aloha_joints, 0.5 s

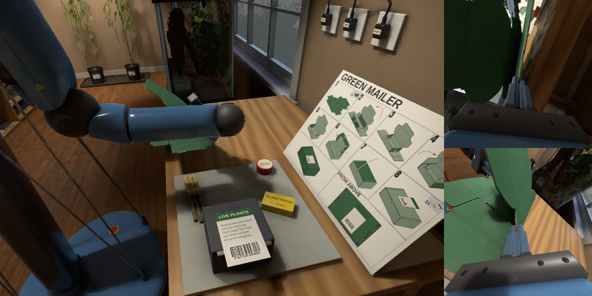R joints 20 4 83 58 -97 36, 469 -157 863, 14 85 -51, 74 25 62, 2. L joints 1 -20 61 139 -59 -54, 360 96 782, 84 -55 4, -6 -18 -98, 3. Torso joints 725. Base. Camera 180 -774 1239, 40 72 -56, 86 -50 -3
[0.025, -0.348, 1.072, 2.418, -1.035, -0.935, 0.03, 0.349, 0.078, 1.443, 1.021, -1.701, 0.627, 0.02, 0.725, 0.000, 0.000, 0.000]

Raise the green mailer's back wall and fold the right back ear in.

[0.096, -0.465, 1.412, 1.995, -0.804, -0.486, 0.00, 0.369, 0.121, 1.334, 1.095, -1.715, 0.836, 0.00, 0.725, 0.000, 0.000, 0.000]
